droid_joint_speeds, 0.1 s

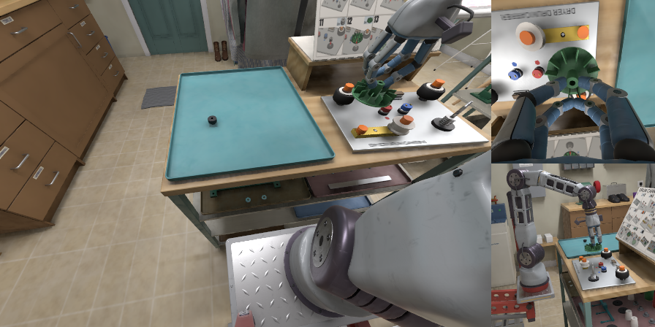R joints 32 -6 116 4 64 -116, 657 -191 119, 12 0 -99, 12 99 1, 13, tips 18 -15 146, 18 14 146, -18 6 143, -18 -5 143. Torso joints 156. Base. Camera 318 179 317, 57 -9 -81, -16 -99 0

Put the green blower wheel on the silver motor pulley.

[0.52, 0.27, -0.37, 0.07, 0.13, -0.58, 1.00, 0.000, 0.000, 0.000, 0.000, 0.000, 0.000, 0.000, 0.000, 0.000, 0.000, 0.000, 0.000, 0.000, 0.000, 0.000, 0.00]
